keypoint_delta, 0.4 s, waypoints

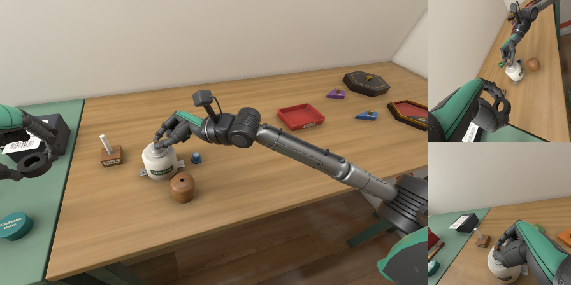R -121 355 333, -78 58 -25, -30 0 95, 0, tips 15 36 125, 16 58 125, 6 44 71, -9 40 64, -21 39 57. L -296 280 206, 1 100 0, -54 1 -84, 37, tips 15 -20 124, 24 -72 125, 7 -73 125, -10 -43 55, -22 -42 50. Base. Head -17 39. Camera 1284, 3 73 69, 100 -4 0

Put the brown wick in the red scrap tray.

R500450500500500500500500500t501512496i502488496m500500495r500500495l501501497 L501500501507500513491500487t500490498i499503499m500506498r500500500l501501501 B500500500
